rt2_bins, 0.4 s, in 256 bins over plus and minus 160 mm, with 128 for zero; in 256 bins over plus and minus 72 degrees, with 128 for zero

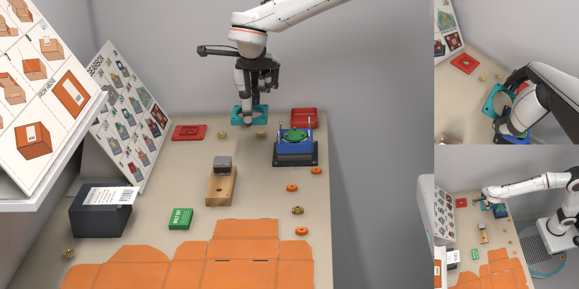R 585 -254 929, 2 0 -100, -1 -100 0, 87, tips 21 13 176, 34 122 178, 9 122 178, -14 61 79, -31 59 73. Base. Camera 423 1433 1677, 13 -89 -44, -99 -11 -9

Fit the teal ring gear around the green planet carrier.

0 57 136 130 128 128 128 120 128 128 128 128 128 128 128 128 128 128 128 128 128 128 128 128 128 128
